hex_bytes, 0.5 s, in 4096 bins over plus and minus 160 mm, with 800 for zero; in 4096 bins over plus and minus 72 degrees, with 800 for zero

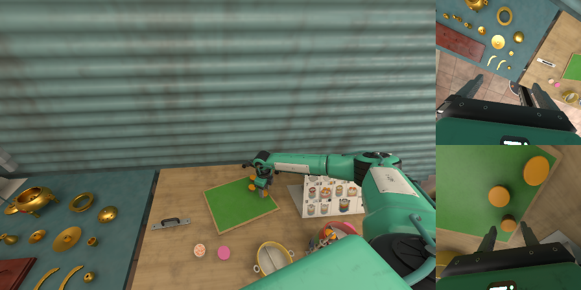R 244 736 493, 18 97 -14, 60 0 80, 54. L -547 286 241, 0 100 0, 94 0 34, 110. Base. Head -20 40. Camera 788, 0 65 76, 100 0 0

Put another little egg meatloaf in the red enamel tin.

8247F688380080080081F800800800800800800000800800800800800
